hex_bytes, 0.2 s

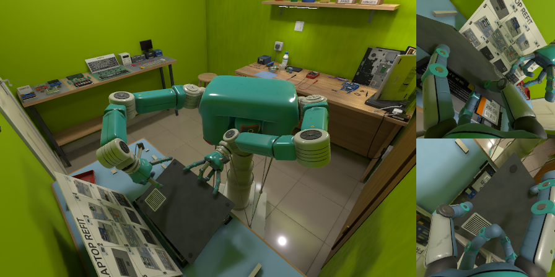R -215 573 480, 30 91 29, 70 0 -72, 63, tips 0 -38 123, 98 0 106, 0 38 123, 17 0 87. L -49 577 474, -65 36 -66, -25 -93 -26, 0, tips 0 -2 118, 79 0 120, 0 -11 119, -79 0 120. Base. Camera 1515, -2 62 78, 100 2 0

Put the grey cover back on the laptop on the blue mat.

8008008008008008008008008008008008008008008008008008008006E97A584280E7A2829FFF800800800800800800800800800800800800800800800
